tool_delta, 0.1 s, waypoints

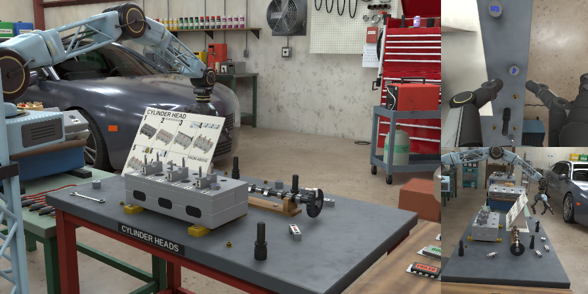R -70 408 1941, 0 100 0, 66 0 75, 46, tips 0 -36 176, 30 125 156, 0 33 178, -30 125 156. Camera 524, 0 21 98, 100 0 0

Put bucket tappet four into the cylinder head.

R501503532500501495501t500500500i500500500m500501501r500500500
